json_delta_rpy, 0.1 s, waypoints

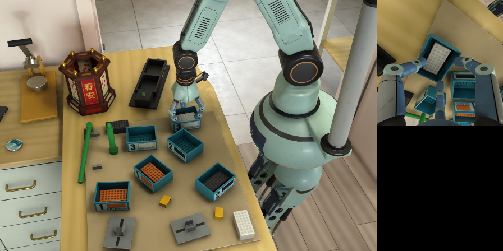R 332 -81 81, -2 -6 -100, -3 100 -6, 63, tips 0 -40 147, 34 20 146, -34 20 146. Base. Camera 524 940 1046, -14 -70 -70, -98 19 1

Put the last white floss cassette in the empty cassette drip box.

{"arm": {"position": {"x": 0.8, "y": 25.5, "z": 21.6}, "rotation": {"roll": 0.3, "pitch": -0.3, "yaw": 0.0}, "thumb": {"thumb_x": 0.0, "thumb_y": 0.2, "thumb_z": 0.2}, "index": {"index_x": -0.2, "index_y": 0.0, "index_z": -0.8}, "middle": {"middle_x": 0.2, "middle_y": 0.1, "middle_z": -0.3}}, "base": {"forward": -0.6, "left": 0.5, "turn_left": 0.1}}
